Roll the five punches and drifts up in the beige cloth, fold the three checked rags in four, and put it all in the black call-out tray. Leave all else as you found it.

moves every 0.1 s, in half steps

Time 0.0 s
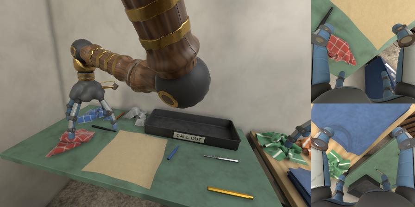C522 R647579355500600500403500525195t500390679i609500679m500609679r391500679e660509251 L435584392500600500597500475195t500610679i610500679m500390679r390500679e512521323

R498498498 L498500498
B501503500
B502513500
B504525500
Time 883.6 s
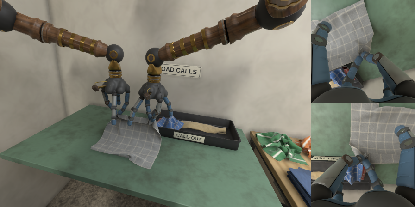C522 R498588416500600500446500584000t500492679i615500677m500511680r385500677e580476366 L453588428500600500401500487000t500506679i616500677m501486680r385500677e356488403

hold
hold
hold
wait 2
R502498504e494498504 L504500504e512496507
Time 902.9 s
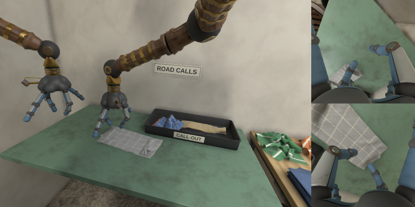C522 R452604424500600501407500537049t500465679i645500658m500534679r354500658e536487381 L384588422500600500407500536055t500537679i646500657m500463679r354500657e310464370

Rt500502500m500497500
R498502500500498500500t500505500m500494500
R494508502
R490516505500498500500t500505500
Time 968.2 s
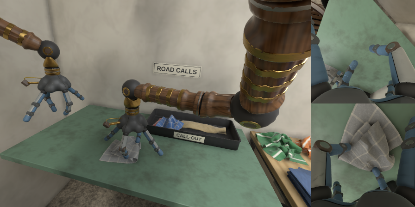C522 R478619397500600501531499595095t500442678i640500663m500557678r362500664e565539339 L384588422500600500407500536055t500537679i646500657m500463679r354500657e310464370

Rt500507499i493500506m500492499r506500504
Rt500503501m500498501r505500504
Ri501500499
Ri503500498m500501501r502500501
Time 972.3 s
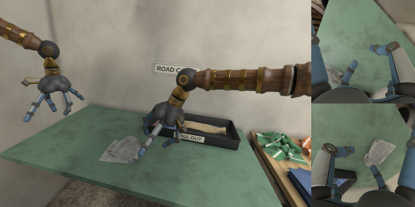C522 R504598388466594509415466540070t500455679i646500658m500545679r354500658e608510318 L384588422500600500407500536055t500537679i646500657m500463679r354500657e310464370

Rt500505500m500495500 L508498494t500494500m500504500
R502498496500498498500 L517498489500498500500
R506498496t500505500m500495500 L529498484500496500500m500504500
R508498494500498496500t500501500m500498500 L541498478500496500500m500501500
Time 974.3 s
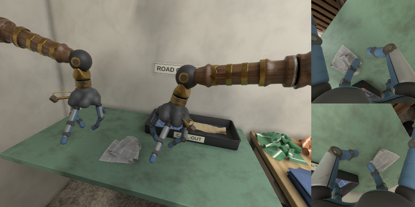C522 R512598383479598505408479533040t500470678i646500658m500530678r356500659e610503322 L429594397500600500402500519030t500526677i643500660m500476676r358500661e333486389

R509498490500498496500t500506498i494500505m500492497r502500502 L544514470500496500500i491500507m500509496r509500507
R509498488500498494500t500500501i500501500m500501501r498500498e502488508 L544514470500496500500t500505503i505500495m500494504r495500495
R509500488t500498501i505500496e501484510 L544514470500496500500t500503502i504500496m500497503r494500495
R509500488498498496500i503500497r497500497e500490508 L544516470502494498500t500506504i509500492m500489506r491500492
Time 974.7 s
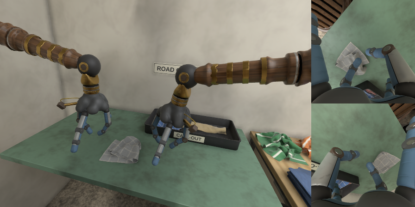C522 R514598381482598505407482532036t500472678i643500661m500528678r355500659e611500322 L439598391500600500401500516026t500525677i641500662m500479676r359500662e341494393

R509498488498496494500i503500497m500502501 L542518470502494500500t500503502m500493503r495500496
R509498488498496494500 L542520470500496500500m500494502
R511498487498498494500 L542524472500494500500
R511498487500498494500m500499500 L540526474500492500500
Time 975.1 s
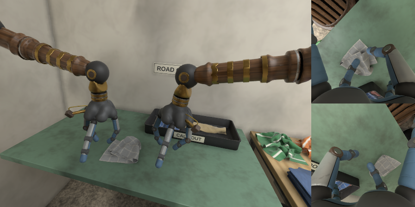C522 R517598378487599503406486530040t500470679i645500658m500530679r355500658e611499323 L449602386500600500401500511035t500527679i645500658m500472679r354500658e350502395

R511498485498496492500t500501500m500497499 L533532478
R513500483497494488500t500504498i498500502m500492497r503500502 L525540481500496498500e530530500
R511500483497496488500t500501500i501500500m500498499r499500500 L519546487
R509500484499496488500t500504498i497500502m500494497r502500502 L513550491
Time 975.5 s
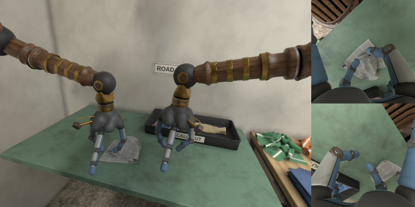C522 R520598375494600501404494527032t500473678i645500659m500525677r356500659e611496325 L455611382500600500400500508036t500528679i645500657m500472679r354500658e356510395

R507498488499496490500t500500501i501500499m500503501r498500498 L508544494
R504498492496498492500t500501500m500498500r500500501 L504530496
R502498494498498494500t500503499i501500499m500494498r505500504 L500516498
Rt500508496i496500503m500487494r508500506
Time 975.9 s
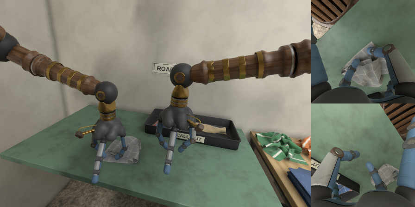C522 R521598373500600500403500525032t500473678i642500661m500525677r355500658e609495329 L456618381500600500400500508036t500528679i645500657m500472679r354500658e359514393

Rt500498501i505500496m500504502r498500498 L498500498
Ri505500496
Rt500494503i510500491r494500495
Ri505500496r497500498 L500500498
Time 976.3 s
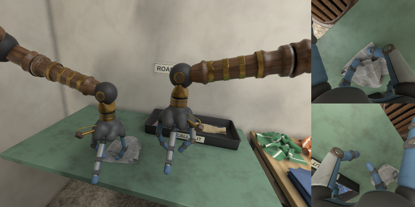C522 R521598373500600500403500525034t500472678i644500660m500526678r355500658e609495329 L456619381500600500400500508036t500528679i645500657m500472679r354500658e358514393

hold
R496498498
hold
Ri502500498
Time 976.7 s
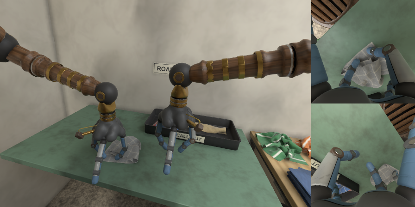C522 R521598373500600500403500524035t500472679i644500659m500527679r354500657e609495329 L456619381500600500400500508036t500528679i645500657m500472679r354500658e359514393

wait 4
L498502498
L498504498
L500504498
hold
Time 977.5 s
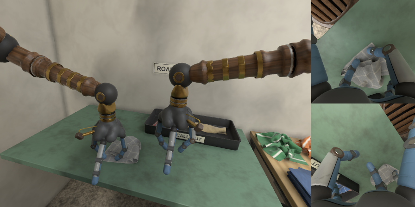C522 R521598373500600500403500525035t500472679i644500659m500527679r354500657e609495329 L456620381500600500400500508036t500528679i645500657m500472679r354500658e359514393

hold
Lt500499500
Lt500495500m500504500
L498502500
Lt500495500m500504500
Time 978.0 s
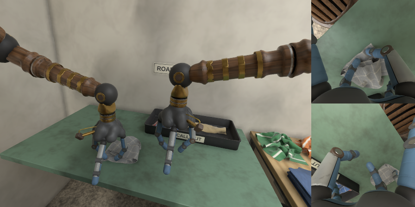C522 R521598373500600500403500525035t500472679i644500659m500527679r354500657e609495329 L456620381501600500400501508028t500523679i645500657m500476678r354500658e359515393

L498504498t500495500m500504500
Lt500495500m500504501
Lt500495500m500504501
Lt500495500m500504501
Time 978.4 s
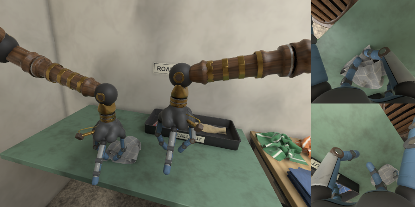C522 R521598373500600500403500525035t500472679i644500659m500527679r354500657e609495329 L456620381501600500400501508017t500517679i645500657m500481679r354500658e359515393

Lt500495500m500504500
Lt500495500m500504500
Lt500495500m500504500
Lt500498499m500501500
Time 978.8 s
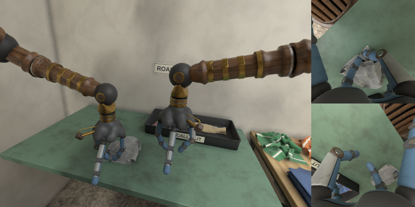C522 R521598373500600500403500525035t500472679i644500659m500527679r354500657e609495329 L456620381501600500400501508011t500513680i645500657m500483679r354500658e359515393

Lt500495497i499500501m500506497r501500501
R500500500 L500504498t500491495i496500504m500511494r505500504
Lt500490495i492500506m500512494r509500508
L498502498i492500506
Li492500506r508500506
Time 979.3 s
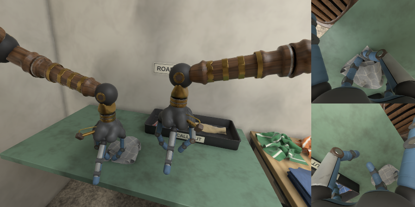C522 R521598373500600500403500525035t500472679i644500659m500527679r354500657e609495329 L456620381500600500400500508009t500513679i639500663m500484678r361500664e359515393

Li492500506r508500506
Li492500505r508500506
Li492500505r508500505
Li492500505r505500503
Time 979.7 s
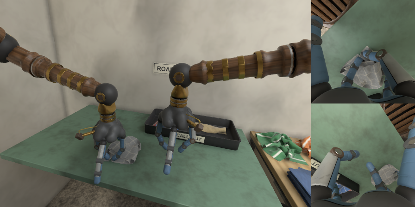C522 R521598373500600500403500525035t500472679i644500659m500527679r354500657e609495329 L456620381500600500400500508009t500513679i630500669m500484678r370500670e359515393

Li492500504r502500501
Li492500504r503500502
Li492500504r504500502
hold
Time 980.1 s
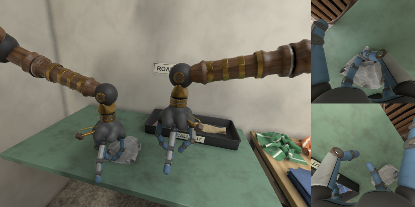C522 R521598373500600500403500525035t500472679i644500659m500527679r354500657e609495329 L456620381500600500400500508009t500513679i621500674m500484678r375500673e359515393

Li496500503
Li497500502r503500501
Lr504500502
Lt500489494m500515493
Lm500515492r504500502
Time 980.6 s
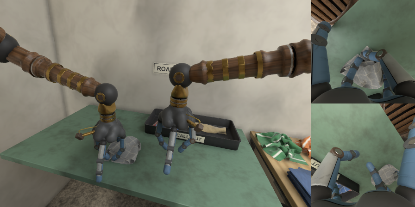C522 R521598373500600500403500525035t500472679i644500659m500527679r354500657e609495329 L456620381500600500400500508009t500513679i616500677m500484678r380500675e359515393

Lt500488494
Lt500488493m499515492
R498498498 L500502500r502500500
hold
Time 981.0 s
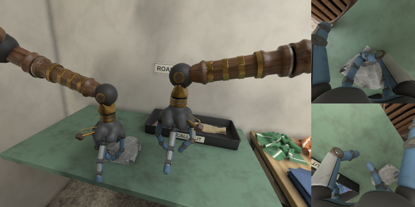C522 R521598373500600500403500525035t500472679i644500659m500527679r354500657e609495329 L456620381500600500400500508000t500509677i616500677m501489676r383500677e359515393

hold
L498498498r501500500
L498490498
L496478498
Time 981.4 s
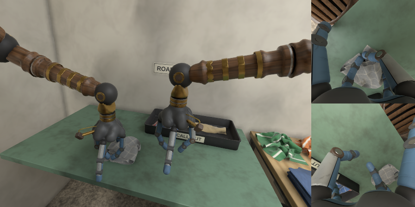C522 R521598373500600500403500525035t500472679i644500659m500527679r354500657e609495329 L456619381500600500400500508000t500509677i616500677m501489676r385500677e358514393

L496464498
L496452498500500502500
L498446498
L500446500500502500500
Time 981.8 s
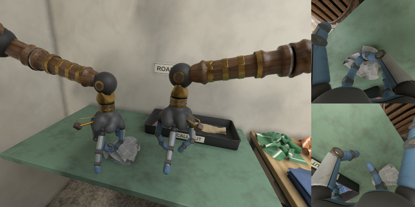C522 R521598373500600500403500525035t500472679i644500659m500527679r354500657e609495329 L456610381500600500400500508000t500509677i616500677m501489676r385500677e357510395

L502448502500504500500
L502448504
L502448506500504500500
L504448508
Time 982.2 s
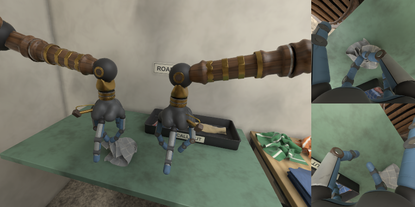C522 R521598373500600500403500525035t500472679i644500659m500527679r354500657e609495329 L456597383500600500401500511000t500509677i616500677m501489676r385500677e356504397

L504448508500502500500e505466516
L504448508500504502500
L503448510
L504448508498502500500
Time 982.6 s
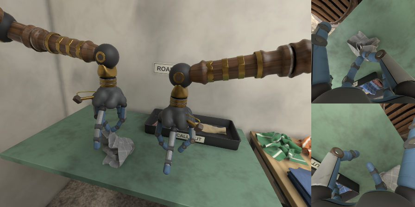C522 R521598373500600500403500525035t500472679i644500659m500527679r354500657e609495329 L457586385499600500401499513000t500509677i616500677m501489676r385500677e357497401

L501448510500502500500
L502448508500504500500
L502448506500504498500
L502448506502502494500
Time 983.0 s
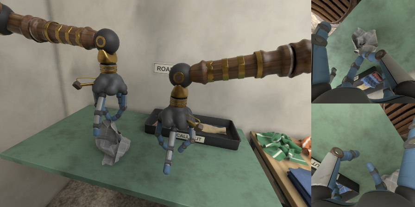C522 R521598373500600500403500525035t500472679i644500659m500527679r354500657e609495329 L458575387500600500401500515000t500509677i616500677m501489676r385500677e356491402

L502448506502502492500
L500448506502504492500e482470499
L500448506502504492500
L500448506502502492500
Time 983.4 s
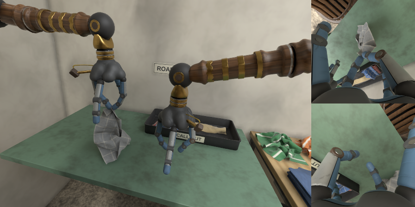C522 R521598373500600500403500525035t500472679i644500659m500527679r354500657e609495329 L458562389507600502402507518000t500509677i616500677m501489676r385500677e351485402

L500448506502502492500
L502448504503504490500
L500448504503504490500
L500448504502502492500
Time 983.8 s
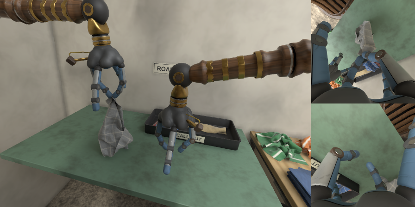C522 R521598373500600500403500525035t500472679i644500659m500527679r354500657e609495329 L459551391514599504403513520000t500509677i616500677m501489676r385500677e346480400

L500448504502502492500e482474495
L502450504502502492500
L502460502502502494500
L500472502500502496500
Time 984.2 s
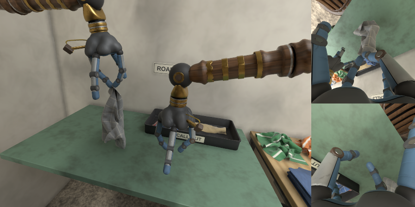C522 R521598373500600500403500525035t500472679i644500659m500527679r354500657e609495329 L459541392519598506404517522000t500509677i616500677m501489676r385500677e343475399

L500486500500502496500
hold
hold
hold
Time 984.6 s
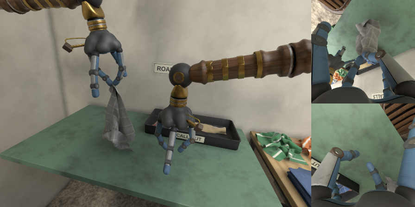C522 R521598373500600500403500525035t500472679i644500659m500527679r354500657e609495329 L459540392520598506404518522000t500509677i616500677m501489676r385500677e342475398

L500498498
hold
hold
hold
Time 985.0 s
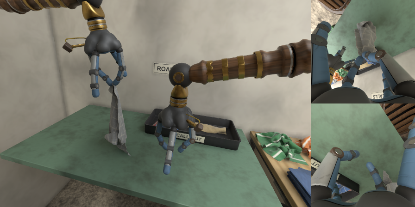C522 R521598373500600500403500525035t500472679i644500659m500527679r354500657e609495329 L459540392520598505404518522000t500509677i616500677m501489676r385500677e342475398

hold
hold
hold
hold
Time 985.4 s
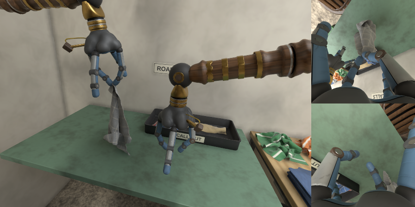C522 R521598373500600500403500525035t500472679i644500659m500527679r354500657e609495329 L459540392520598506404518522000t500509677i616500677m501489676r385500677e342475398

hold
hold
hold
hold
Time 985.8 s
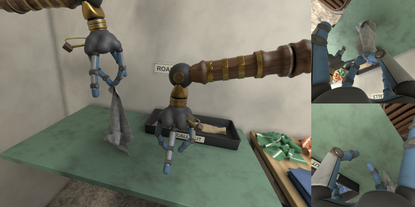C522 R521598373500600500403500525035t500472679i644500659m500527679r354500657e609495329 L459540392520598506404518522000t500509677i616500677m501489676r385500677e342475398

hold
hold
hold
hold
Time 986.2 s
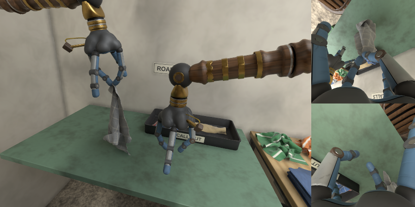C522 R521598373500600500403500525035t500472679i644500659m500527679r354500657e609495329 L459540392520598506404518522000t500509677i616500677m501489676r385500677e342475398

hold
hold
hold
hold
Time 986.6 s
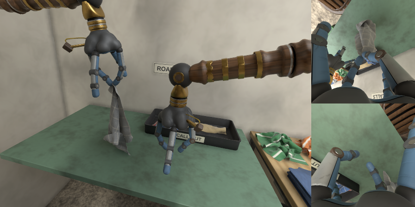C522 R521598373500600500403500525035t500472679i644500659m500527679r354500657e609495329 L459540392520598506404518522000t500509677i616500677m501489676r385500677e342475398

hold
hold
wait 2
R500496500500506506500 L500494498
R498490502499512510500 L500490500
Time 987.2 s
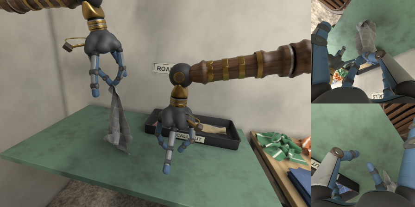C522 R521598373500600500403500525035t500472679i644500659m500527679r354500657e610495328 L459540392520598505404518522000t500509677i616500677m501489676r385500677e342475398

R498484504499518516500 L500484502502500498500
R498482508499524522500 L500480504502500496500
R498480508497526524500 L500480504502500496500
R496478508499526526500 L502480504502500496500
